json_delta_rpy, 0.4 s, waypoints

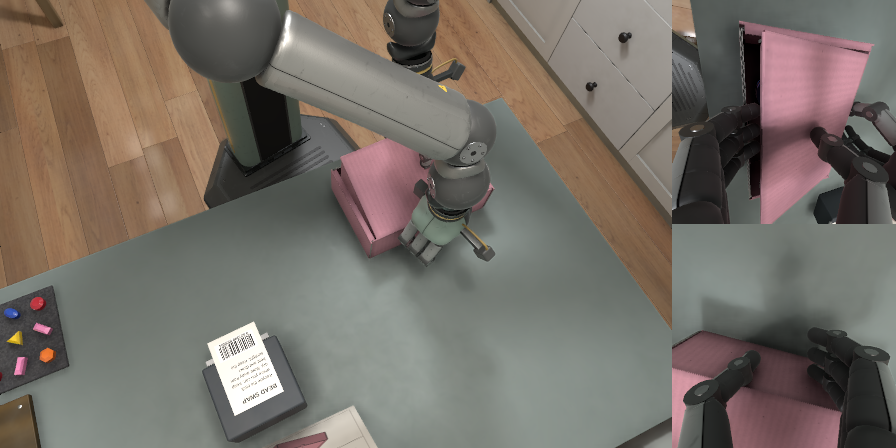R 587 -20 51, -6 11 -99, 13 -98 -12, 50, tips 0 -35 146, 23 33 146, 0 33 147, -23 33 147. L 453 34 104, 31 -7 -95, 93 -17 32, 53, tips 0 38 145, 23 -33 147, 0 -33 147, -23 -33 146. Base. Camera 769 -356 835, -34 24 -91, 58 81 0

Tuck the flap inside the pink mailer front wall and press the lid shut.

{"right": {"position": {"x": 0.9, "y": 0.0, "z": 0.4}, "rotation": {"roll": -0.1, "pitch": 0.1, "yaw": -0.7}, "grip": 0.39, "thumb": {"thumb_x": 0.0, "thumb_y": 0.0, "thumb_z": -1.0}, "index": {"index_x": 0.0, "index_y": 0.1, "index_z": -0.1}, "middle": {"middle_x": 0.0, "middle_y": 0.1, "middle_z": 0.4}, "ring": {"ring_x": 0.0, "ring_y": 0.1, "ring_z": 0.1}}, "left": {"position": {"x": -1.5, "y": 0.4, "z": -1.6}, "rotation": {"roll": 0.4, "pitch": 1.2, "yaw": 0.0}, "grip": 0.30, "thumb": {"thumb_x": 0.0, "thumb_y": -6.9, "thumb_z": -0.5}, "index": {"index_x": 0.0, "index_y": 2.2, "index_z": -0.1}, "middle": {"middle_x": 0.0, "middle_y": 3.0, "middle_z": 0.0}, "ring": {"ring_x": 0.0, "ring_y": 0.3, "ring_z": -0.5}}, "base": {"forward": 0.0, "left": 0.5, "turn_left": 0.0}}
